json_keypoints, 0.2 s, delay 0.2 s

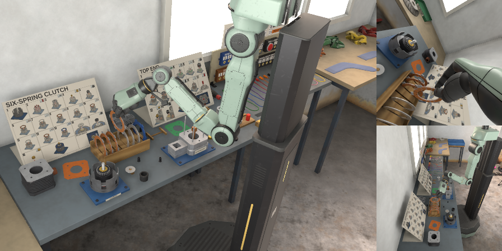R 524 149 228, 50 -10 -86, 34 94 9, 0, tips 19 49 148, 23 65 150, 8 53 76, -13 50 69. Base. Camera -424 1201 1178, 41 -71 -58, -84 -54 8
{"arm": {"points": [464.7, 160.4, 331.1, 520.9, 139.2, 226.8, 527.6, 157.9, 228.5], "thumb": [19.5, 48.7, 148.1], "index": [23.0, 65.3, 149.9], "middle": [8.2, 52.7, 76.5], "ring": [-13.3, 50.2, 68.5]}, "base": [0.0, 0.0, 0.000]}

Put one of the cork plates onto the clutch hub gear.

{"arm": {"points": [444.4, 222.2, 351.6, 501.4, 181.5, 253.7, 506.8, 200.5, 250.9], "thumb": [21.2, 62.0, 143.3], "index": [25.1, 50.9, 144.2], "middle": [8.2, 53.1, 75.9], "ring": [-13.3, 50.6, 67.7]}, "base": [0.1, 0.0, 0.000]}
